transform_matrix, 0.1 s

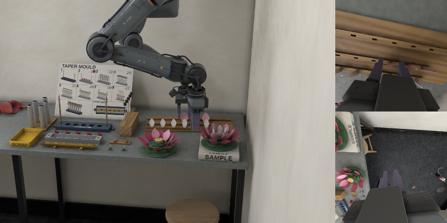R 140 -250 242, 0 0 -100, 0 -100 0, 15. L 195 343 54, 0 -2 -100, 99 -14 1, 43. Base. Camera -158 -1797 898, 11 93 -36, 99 -12 1
right matrix: 1.000 0.000 -0.001 0.140 0.000 -1.000 -0.001 -0.250 -0.001 0.001 -1.000 0.242; gripper: 0.015
left matrix: 0.141 0.990 0.004 0.195 0.990 -0.141 -0.020 0.343 -0.019 0.007 -1.000 0.054; gripper: 0.043
base: 0.000 0.000 0.000

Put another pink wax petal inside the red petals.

left matrix: 0.141 0.990 0.005 0.195 0.990 -0.141 -0.019 0.342 -0.018 0.008 -1.000 0.044
